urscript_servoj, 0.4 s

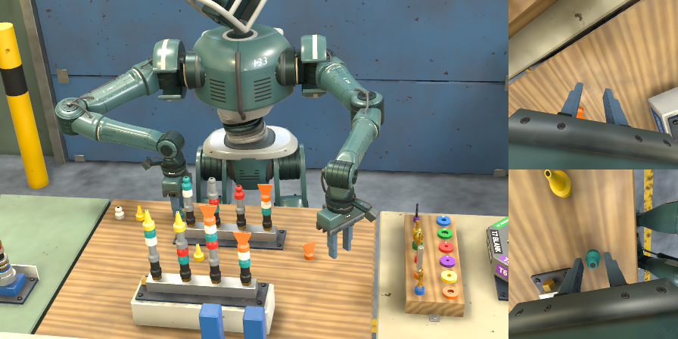R joints 78 52 -97 128 -106 82 -7, 333 -177 29, -1 -1 -100, -99 10 1, 36. L joints 89 26 -94 45 -87 87 -119, 628 266 105, 0 -1 -100, 67 -74 1, 36. Torso joints 438. Base. Camera 2057 207 1179, -86 -8 -51, -6 100 -6
servoj([1.3650, 0.9047, -1.7013, 2.2306, -1.8487, 1.4305, -0.1138]) # right
rq_move(172) # right
servoj([1.5611, 0.4503, -1.6343, 0.7841, -1.5252, 1.5114, -2.0720]) # left
rq_move(172) # left
set_torso([0.438])
set_base([0.000, 0.000, 0.0000])

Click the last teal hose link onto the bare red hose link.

rq_move(221) # right
